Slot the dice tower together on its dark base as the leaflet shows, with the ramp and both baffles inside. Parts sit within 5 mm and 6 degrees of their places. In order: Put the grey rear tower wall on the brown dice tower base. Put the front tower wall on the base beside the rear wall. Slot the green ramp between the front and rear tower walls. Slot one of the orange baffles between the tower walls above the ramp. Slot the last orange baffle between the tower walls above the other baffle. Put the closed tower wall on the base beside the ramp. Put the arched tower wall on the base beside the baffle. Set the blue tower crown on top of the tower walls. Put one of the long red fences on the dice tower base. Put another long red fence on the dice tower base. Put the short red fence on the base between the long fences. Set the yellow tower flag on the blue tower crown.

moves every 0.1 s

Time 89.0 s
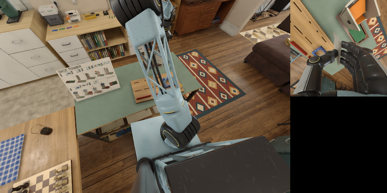C560 R539640449503600508539491592000t500489675i530512678m500512677r470512678e494527344

R524503547500530499500
R513507549501530499500
R503510549501530498500e490541535
R489512545502529498500e486541529
R476515540502526498500e485538522
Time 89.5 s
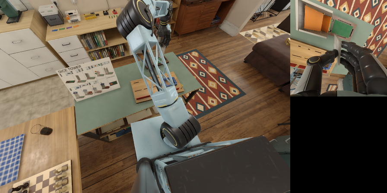C561 R541643474510599505582489557000t500489675i530512678m500512677r470512678e490550366

R468516532502521499500e485531515
R466516525502516499500e485524508
R473513515502510499500e487514502
R483510508501505500500e491506498
R493505503
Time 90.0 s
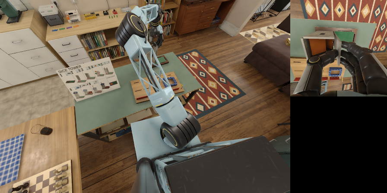C560 R528649483512599505592487537000t500489675i530512678m500512677r470512678e484564372

R498503502
R499502501
hold
hold
hold
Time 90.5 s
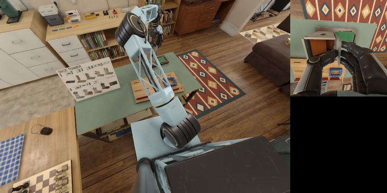C560 R527649483512599505592487538000t500489675i530512678m500512677r470512678e484564372

hold
hold
hold
R496506499501500498500
R493509497502500496500
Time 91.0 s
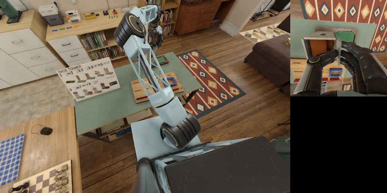C561 R526651483514599506591485538000t500489675i530512678m500512677r470512678e482564371

R494508498
hold
hold
hold
hold
